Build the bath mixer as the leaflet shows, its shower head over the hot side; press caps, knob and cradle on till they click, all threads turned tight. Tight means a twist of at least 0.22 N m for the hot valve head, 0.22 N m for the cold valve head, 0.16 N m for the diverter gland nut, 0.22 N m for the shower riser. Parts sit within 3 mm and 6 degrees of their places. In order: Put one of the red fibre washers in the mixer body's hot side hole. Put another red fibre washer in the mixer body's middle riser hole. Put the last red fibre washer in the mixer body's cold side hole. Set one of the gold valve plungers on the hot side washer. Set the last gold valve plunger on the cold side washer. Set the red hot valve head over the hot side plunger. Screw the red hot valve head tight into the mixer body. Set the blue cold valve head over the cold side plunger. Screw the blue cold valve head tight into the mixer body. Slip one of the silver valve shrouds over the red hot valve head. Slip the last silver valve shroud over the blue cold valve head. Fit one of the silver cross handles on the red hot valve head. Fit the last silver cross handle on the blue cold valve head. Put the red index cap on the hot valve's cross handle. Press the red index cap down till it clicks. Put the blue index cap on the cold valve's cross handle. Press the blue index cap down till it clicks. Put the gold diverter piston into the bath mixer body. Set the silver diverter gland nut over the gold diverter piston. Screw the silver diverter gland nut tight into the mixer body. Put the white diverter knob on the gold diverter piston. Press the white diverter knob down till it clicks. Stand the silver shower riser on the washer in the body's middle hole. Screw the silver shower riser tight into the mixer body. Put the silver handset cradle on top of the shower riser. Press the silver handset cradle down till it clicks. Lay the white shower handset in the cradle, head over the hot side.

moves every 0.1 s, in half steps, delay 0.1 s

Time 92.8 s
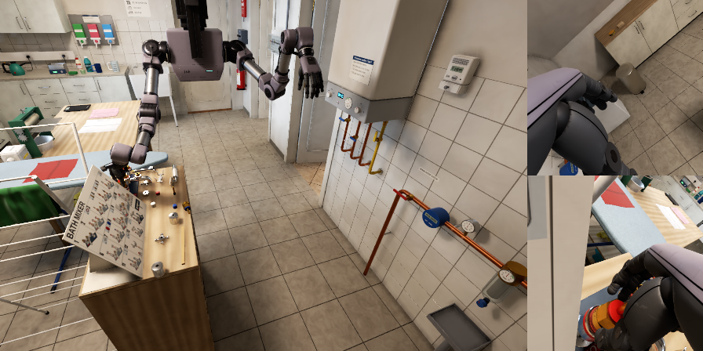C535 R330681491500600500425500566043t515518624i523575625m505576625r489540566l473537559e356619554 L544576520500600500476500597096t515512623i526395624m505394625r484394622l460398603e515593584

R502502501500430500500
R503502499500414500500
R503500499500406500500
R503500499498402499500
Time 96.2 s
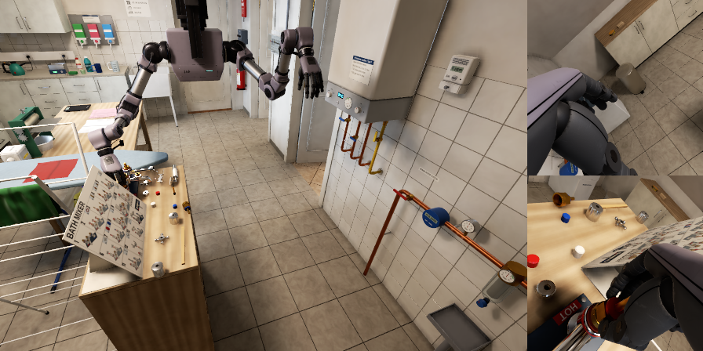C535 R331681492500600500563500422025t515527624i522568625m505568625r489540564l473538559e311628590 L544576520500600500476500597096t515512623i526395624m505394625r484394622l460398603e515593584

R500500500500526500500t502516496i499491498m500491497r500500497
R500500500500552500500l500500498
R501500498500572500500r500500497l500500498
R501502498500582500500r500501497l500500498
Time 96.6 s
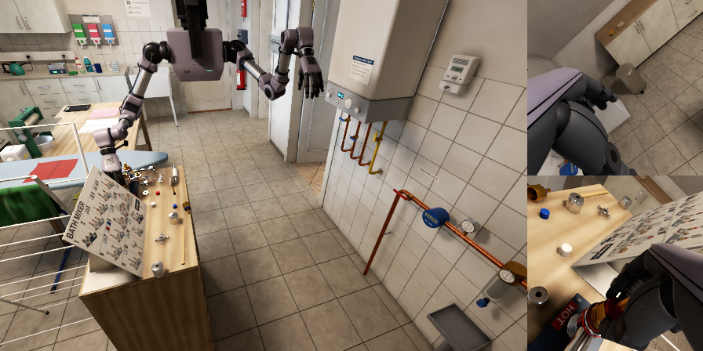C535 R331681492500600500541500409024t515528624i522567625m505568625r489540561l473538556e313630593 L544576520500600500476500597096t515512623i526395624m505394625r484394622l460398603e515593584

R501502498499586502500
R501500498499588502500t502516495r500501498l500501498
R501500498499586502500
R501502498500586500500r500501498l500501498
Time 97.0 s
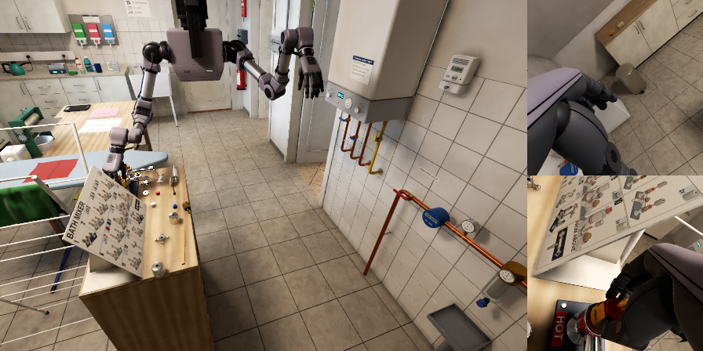C535 R331681491500600500473500404024t515527624i522567625m505567625r488541558l473538553e330639597 L544576520500600500476500597096t515512623i526395624m505394625r484394622l460398603e515593584

R499502497500586500500
R499500497502586501500
R499500497502588501500t502517495r500501499l500501499
R499502497502588501500
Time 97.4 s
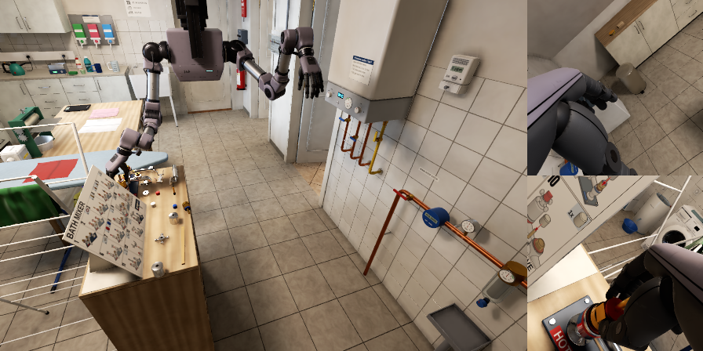C535 R331681491501600499422500438024t515527624i522566625m505567625r488542556l473539552e345639589 L544576520500600500476500597096t515512623i526395624m505394625r484394622l460398603e515593584

R499500497502588501500
R499500497502586501500
R499500497502588501500
R499500497502586501500
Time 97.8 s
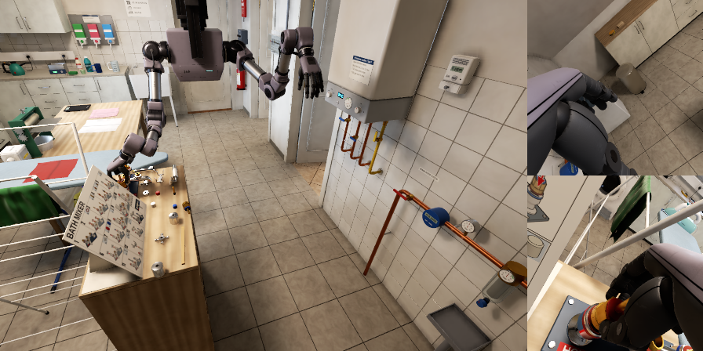C535 R331681491500600499401500488024t514527624i522566625m505567625r488543556l472540551e352636579 L544576520500600500476500597096t515512623i526395624m505394625r484394622l460398603e515593584

R498500499502588501500
R497500498501586498500
R497500498501574498500t505517495l500501499
R498500499503562499500
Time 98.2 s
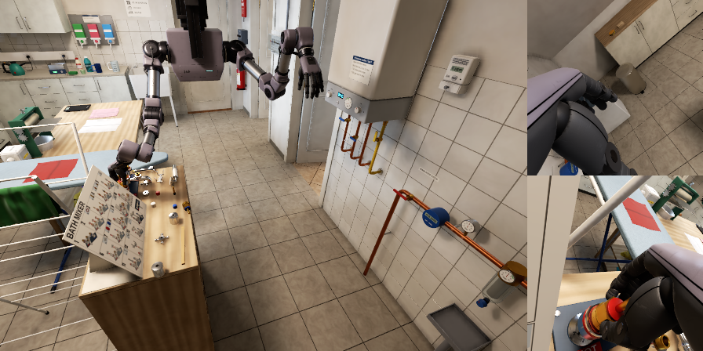C535 R330681491500600499415500553024t513527624i522566625m505567625r488543556l472540551e356624559 L544576520500600500476500597096t515512623i526395624m505394625r484394622l460398603e515593584

R498500499503536499500
R498500499501514498500
R498500499
hold
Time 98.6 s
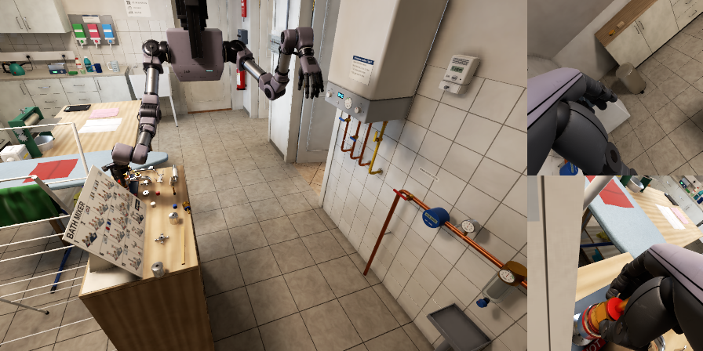C535 R331681491500600499425500566024t514527624i522566625m505567625r488543555l472541550e356620555 L544576520500600500476500597096t515512623i526395624m505394625r484394622l460398603e515593584

Rt503513497i499494498m500494498
Rt501504499i500498499m500498499
Rt500499500i500501500m500501500
hold
Rt500499500i500501500m500501500
Ri500501500m500501500
Rt501497500i500503500m500503500
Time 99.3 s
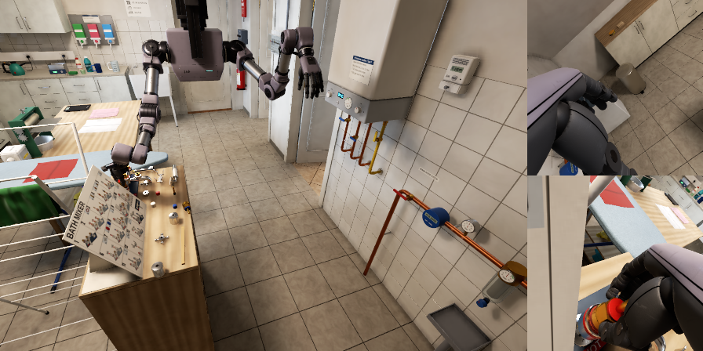C535 R330681491500600500425500566028t514525624i522568625m505569625r488543555l472541550e356619554 L544576520500600500476500597096t515512623i526395624m505394625r484394622l460398603e515593584

Rt501493500i501507500m500506500r500499503l500499502
R500500500t501493500m500506500r500499505l500499504
Rr500499506l500499504
Ri500502500r500499506l500499505
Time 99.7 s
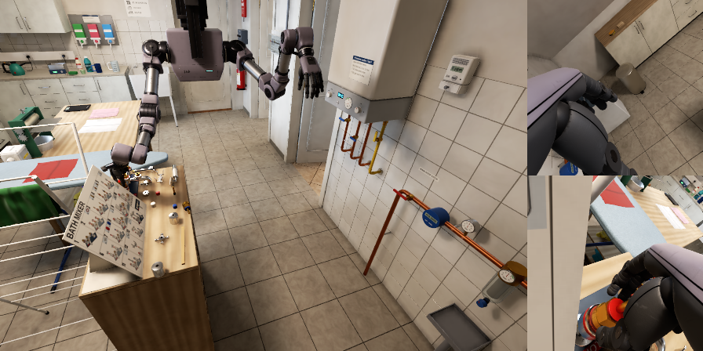C535 R330681491500600500425500566042t515518624i523575625m505575625r488542560l472540554e356619554 L544576520500600500476500597096t515512623i526395624m505394625r484394622l460398603e515593584

Rr500499505l500499504
Rr500499504l500499504
Rl500499503
R500500500500496500500
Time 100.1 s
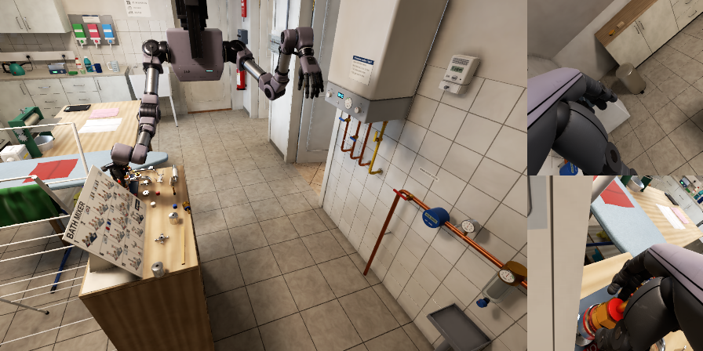C535 R330681491500600500425500566043t515518624i523575625m505576625r489540565l473538559e356619554 L544576520500600500476500597096t515512623i526395624m505394625r484394622l460398603e515593584

R500500500500472500500
R503502499500442500500
R503502502500420500500
R502500501500410500500
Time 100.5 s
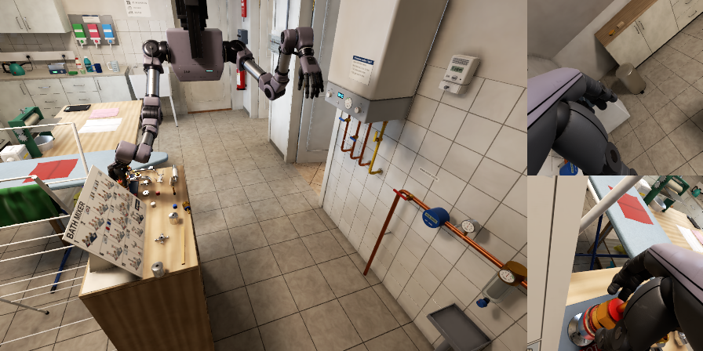C535 R331681491500600500409500542043t515518624i523576625m505576625r489540566l473538559e356624559 L544576520500600500476500597096t515512623i526395624m505394625r484394622l460398603e515593584

R500500500500406500500
R502502501498402499500
R502502501497402501500
R501500503497404501500
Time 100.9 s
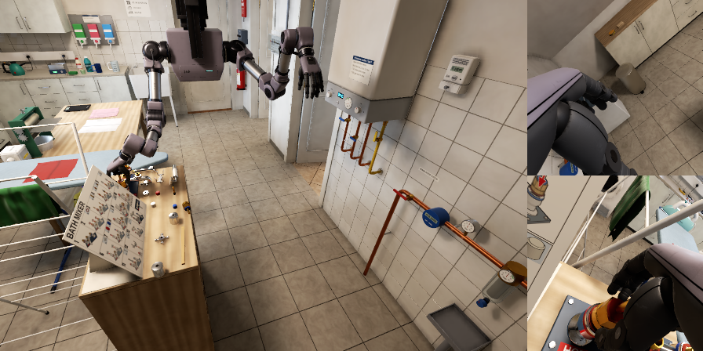C535 R331681491500600500404500474043t515518624i523576625m505576625r489540566l473538559e352635577 L544576520500600500476500597096t515512623i526395624m505394625r484394622l460398603e515593584

R500500500500404500500
R500500500500404500500
R500500500499402497500
R501500503499404497500
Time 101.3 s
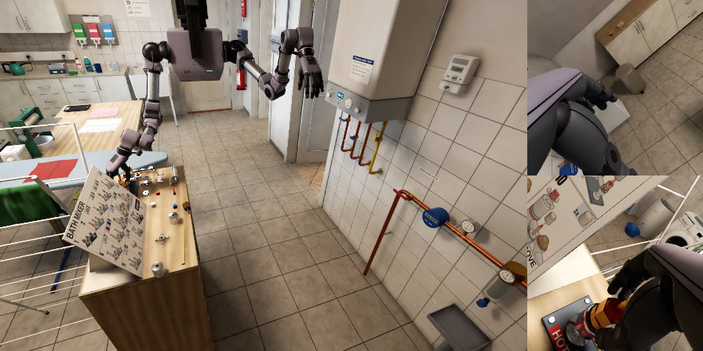C535 R331681491499600500451500413043t515518624i523576625m505576625r489540566l473538559e337640594 L544576520500600500476500597096t515512623i526395624m505394625r484394622l460398603e515593584

R499500502499404497500
R500500500499400497500
R500500500499404497500
R499500502501404498500
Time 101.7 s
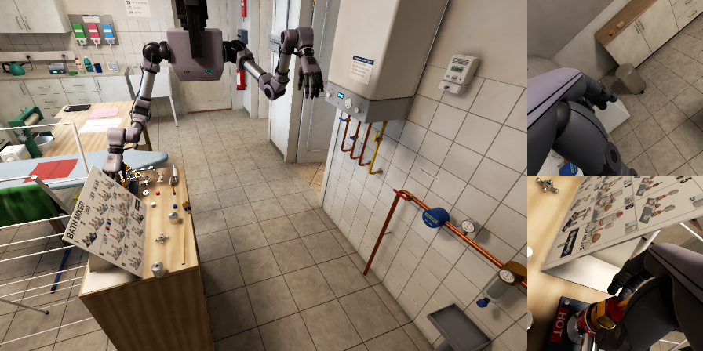C535 R331681492499600500519500402043t515518624i523576625m505576625r489540566l473538559e319635596 L544576520500600500476500597096t515512623i526395624m505394625r484394622l460398603e515593584

R497498501501416498500
R498496499500434496500
R500498500502462497500
R500500500501486498500
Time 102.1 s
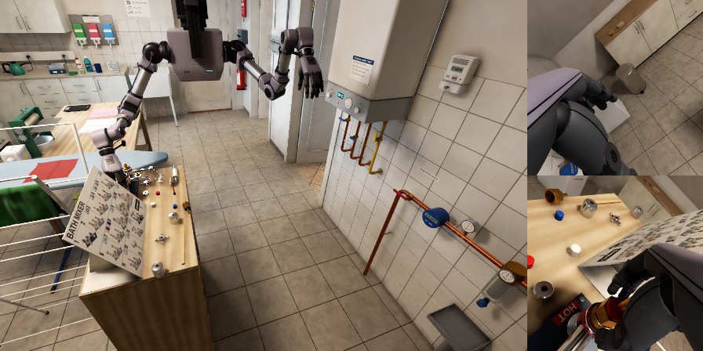C535 R331681492499600499562500422043t515518624i523576625m505576625r489540566l473538559e311629591 L544576520500600500476500597096t515512623i526395624m505394625r484394622l460398603e515593584

hold
hold
hold
hold
Rt500501500i500499500m500499500
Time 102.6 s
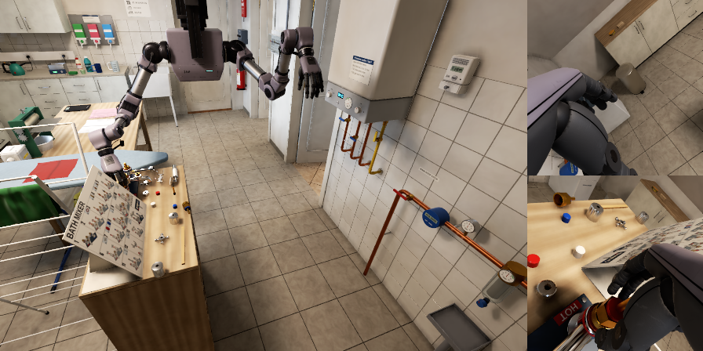C535 R331681492500600499563500422043t515518624i523576625m505576625r489540566l473538559e311628590 L544576520500600500476500597096t515512623i526395624m505394625r484394622l460398603e515593584

Rt500505500i500496500m500495500
hold
Ri500496500m500495500
Rt500503500i500496500m500495500
Rt500503500i500496500m500495500
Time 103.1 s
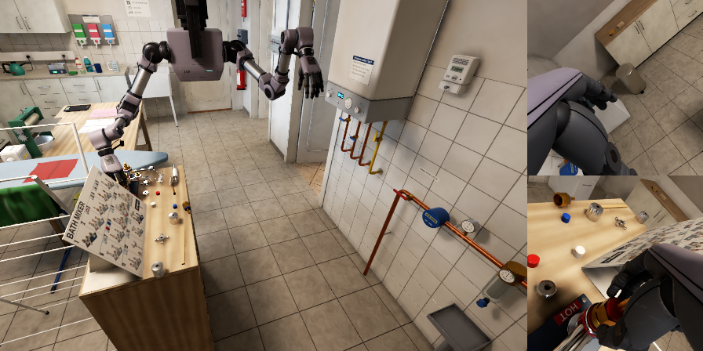C535 R331681492500600499563500422033t515522624i523571625m505570625r489540566l473538559e311628590 L544576520500600500476500597096t515512623i526395624m505394625r484394622l460398603e515593584

Rt500503500i500496500m500500501
R500500500t500504500i500496500m500501500
Rt500504500i500496500
Rt500499500i500498500
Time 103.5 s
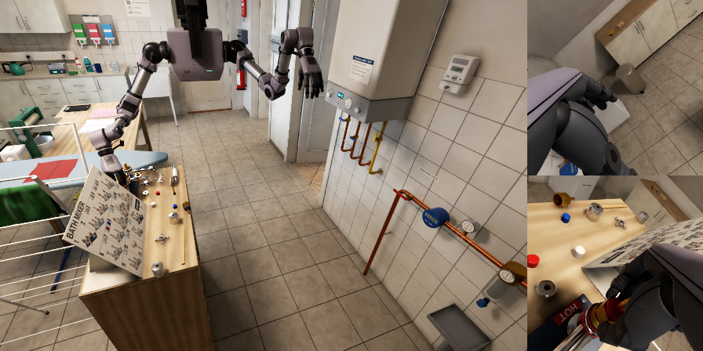C535 R331681492500600499563500422028t515525624i522566625m505569625r489540566l473538559e311628590 L544576520500600500476500597096t515512623i526395624m505394625r484394622l460398603e515593584

Rt500505499i500498499m500495499l500500499
Rt501512497i500495498m500492498r500500497l500500497
R500500500500504500500t502517496i499493498m500490497
R500500500500526500500t502514497m500493498r500500497
R501500498500552500500t501511497i500495499m500494498r500500497l500500498
R501500498500572500500l500500498
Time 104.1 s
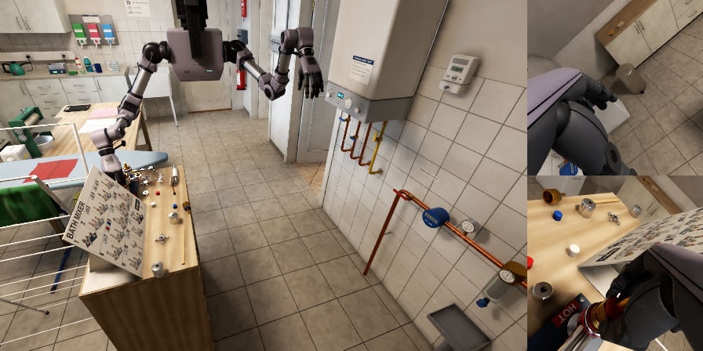C535 R331681492500600500548500412025t515527624i522566625m505567625r489540562l473538556e313631593 L544576520500600500476500597096t515512623i526395624m505394625r484394622l460398603e515593584

R501500498500582500500t502512497i499494499m500494498r500500497l500500498
R502500497500588500500t502514496i499493498r500501497l500500498
R502500497500588500500t502516496i499492498m500492498l500501498
R502500497499588502500r500501497l500501498
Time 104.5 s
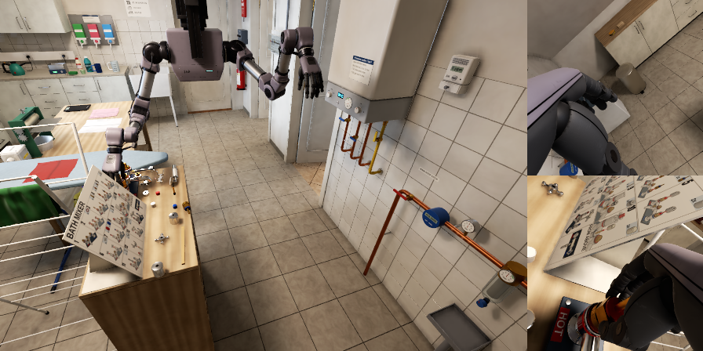C535 R331681491501600500489500401025t514526624i522565625m505567625r488541558l473538554e326637597 L544576520500600500476500597096t515512623i526395624m505394625r484394622l460398603e515593584

R500500496499588502500r500501498l500501498
R499500497501586503500m500493497r500501498l500501498
R499500497502588501500
R499500497502588501500
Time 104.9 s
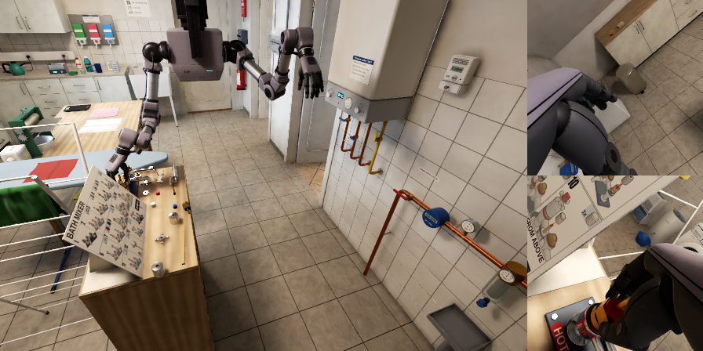C535 R331681491500600500439500421024t514526624i522565625m505566625r488542556l472539551e338640594 L544576520500600500476500597096t515512623i526395624m505394625r484394622l460398603e515593584

R499500497499588502500
R497500496501588503500t504517495m500494498r500501500l500501500
R497500496502588501500
R497500496502586501500
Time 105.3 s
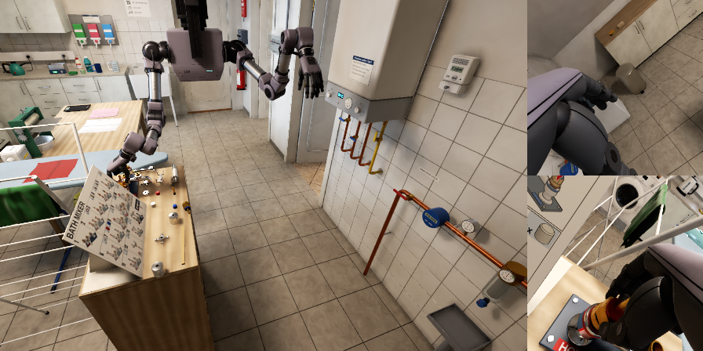C535 R331681491500600500402500480024t514526624i522564625m505566625r488543556l472540551e352636578 L544576520500600500476500597096t515512623i526395624m505394625r484394622l460398603e515593584

R497500496500586500500
R497500498500586500500
R497500498502588501500
R497500498502578501500
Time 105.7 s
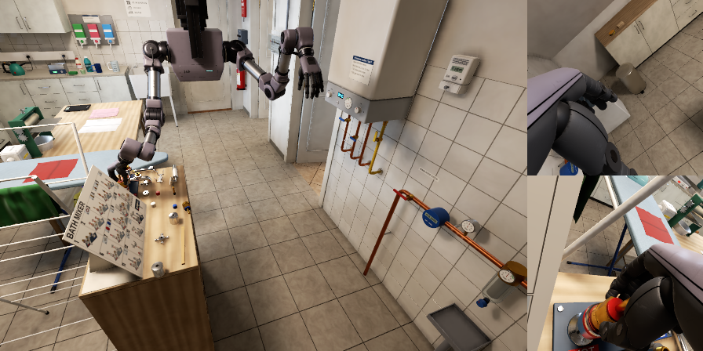C535 R331681491500600499409500541024t514526624i522565625m505566625r488543556l472540551e356626562 L544576520500600500476500597096t515512623i526395624m505394625r484394622l460398603e515593584

R497500498500560500500
R497500498501538498500
hold
hold
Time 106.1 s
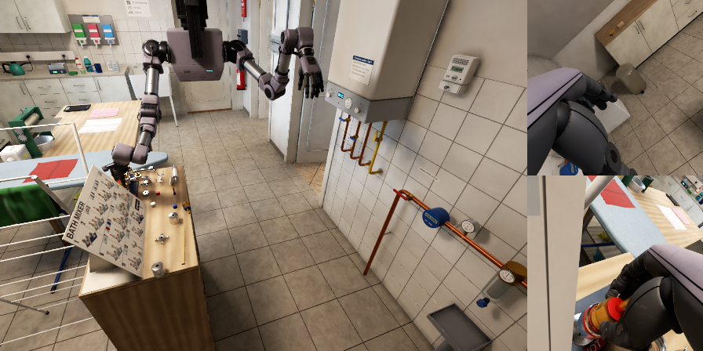C535 R331681491500600500425500566024t513526624i522565625m505567625r488543556l472540551e356619554 L544576520500600500476500597096t515512623i526395624m505394625r484394622l460398603e515593584

Rt506517496
Rt504513497i500495498m500495498
Rt501504499i500498499m500498499
R497500498t499500500i500501500m500501500
